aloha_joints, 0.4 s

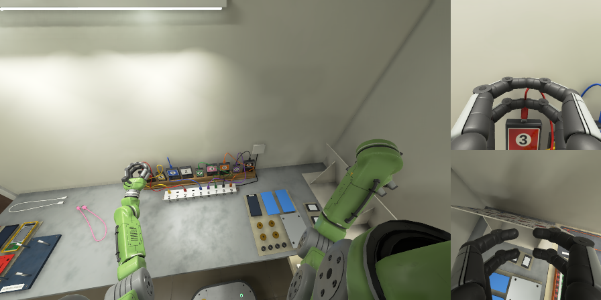R joints 46 2 43 105 100 148 -135, 356 -593 331, 16 -62 -77, -97 -26 0, 20, tips 18 -18 131, 18 18 131, -18 18 131, -18 -18 131. L joints 24 -3 28 58 133 -37 -22, 690 349 208, 98 -4 18, -4 -100 1, 0, tips 19 4 131, 18 -4 132, -18 -7 131, -18 6 131. Torso joints 803. Base. Camera 114 -13 804, 71 -11 -69, -15 -99 0
[0.421, -0.045, 0.490, 1.005, 2.315, -0.638, -0.386, 0.00, 0.019, 0.004, 0.131, 0.018, -0.004, 0.132, -0.018, -0.007, 0.131, -0.018, 0.006, 0.131, 0.798, 0.034, 0.748, 1.838, 1.745, 2.578, -2.354, 0.16, 0.018, -0.018, 0.131, 0.018, 0.018, 0.131, -0.018, 0.018, 0.131, -0.018, -0.018, 0.131, 0.803, 0.000, 0.000, 0.000]

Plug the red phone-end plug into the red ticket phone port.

[0.420, -0.033, 0.473, 0.997, 2.331, -0.644, -0.402, 0.00, 0.019, -0.020, 0.108, 0.018, 0.032, 0.094, -0.018, 0.026, 0.098, -0.018, -0.027, 0.097, 0.795, 0.035, 0.747, 1.837, 1.743, 2.578, -2.353, 0.16, 0.018, -0.018, 0.131, 0.018, 0.018, 0.131, -0.018, 0.018, 0.131, -0.018, -0.018, 0.131, 0.803, 0.000, 0.000, 0.000]
